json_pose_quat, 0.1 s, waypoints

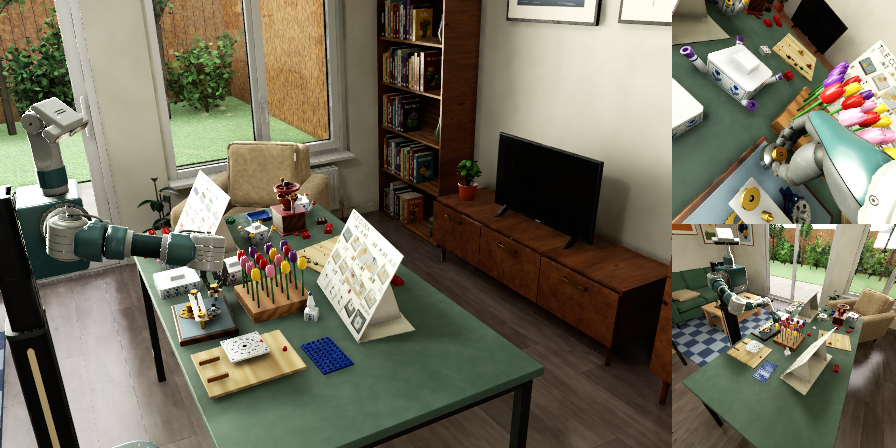R 463 85 844, -2 1 -100, 98 22 -2, 22, tips 14 27 125, 23 64 125, 6 64 125, -9 40 60, -21 39 54. Base. Camera 90 -1713 1787, 39 84 -38, 90 -43 -4
{"arm": {"position": [0.463, 0.085, 0.844], "rotation": [0.009, -0.625, -0.780, 0.003], "gripper": 0.022, "thumb": [0.014, 0.027, 0.125], "index": [0.023, 0.064, 0.125], "middle": [0.006, 0.064, 0.125], "ring": [-0.009, 0.040, 0.060], "little": [-0.021, 0.039, 0.054]}, "base": [0.000, 0.000, 0.000]}

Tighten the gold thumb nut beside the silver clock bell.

{"arm": {"position": [0.463, 0.084, 0.845], "rotation": [0.010, -0.499, -0.867, -0.004], "gripper": 0.021, "thumb": [0.014, 0.028, 0.125], "index": [0.023, 0.063, 0.125], "middle": [0.006, 0.063, 0.125], "ring": [-0.010, 0.040, 0.060]}, "base": [-0.001, -0.001, 0.000]}
